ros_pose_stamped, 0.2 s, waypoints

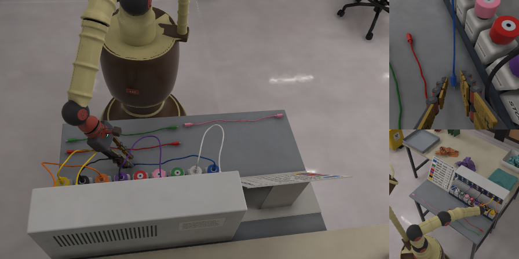R 627 74 772, 4 52 -86, 100 -8 0, 27. Base. Camera 1243 291 1904, -57 1 -82, -10 99 8
pose: {position: {x: 0.6267, y: 0.0742, z: 0.7718}, orientation: {x: -0.708, y: -0.653, z: -0.197, w: 0.184}}
gripper: {position: 0.0270}
base: {forward: 0.0000, left: 0.0000, turn_left: 0.000}

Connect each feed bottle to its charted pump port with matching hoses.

pose: {position: {x: 0.6273, y: 0.0880, z: 0.7549}, orientation: {x: -0.707, y: -0.651, z: -0.203, w: 0.188}}
base: {forward: -0.0001, left: 0.0000, turn_left: 0.000}
